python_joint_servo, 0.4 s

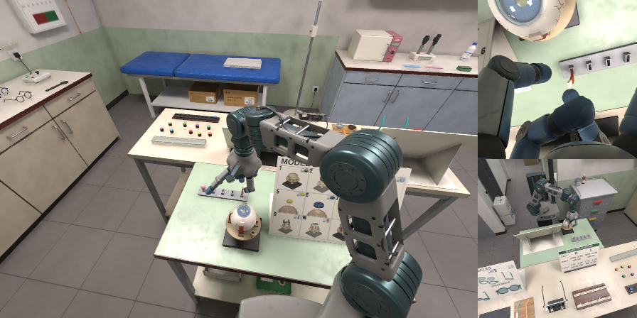R joints 32 -84 24 85 6 71 17, 471 235 176, 3 -2 -100, 86 50 1, 26, tips 0 -23 157, 126 0 136, 0 22 157, 24 0 98. Torso joints 576. Base. Camera 21 177 732, 71 12 -69, 17 -99 0
arm.servo_j([0.560, -1.470, 0.411, 1.482, 0.096, 1.246, 0.293])
arm.gripper.move(0.026)
arm.move_thumb(0.000, -0.023, 0.157)
arm.move_index(0.126, 0.000, 0.136)
arm.move_middle(0.000, 0.022, 0.157)
arm.move_ring(0.024, 0.000, 0.098)
torso.move(0.576)
base.move(0.000, 0.000, 0.000)

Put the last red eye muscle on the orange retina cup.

arm.servo_j([0.521, -1.348, 0.528, 1.403, 0.046, 1.211, 0.554])
arm.move_thumb(0.000, -0.022, 0.157)
arm.move_ring(0.024, 0.000, 0.099)
